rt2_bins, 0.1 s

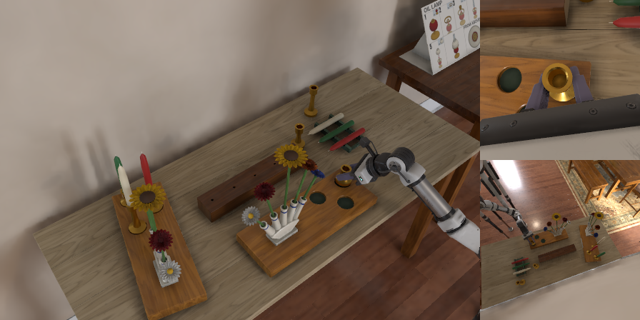R 674 359 76, 68 20 -70, 29 -96 0, 33. Base. Camera 56 1245 1202, 56 -42 -72, -60 -80 -1

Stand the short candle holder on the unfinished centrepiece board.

0 129 128 124 128 128 128 255 128 128 128
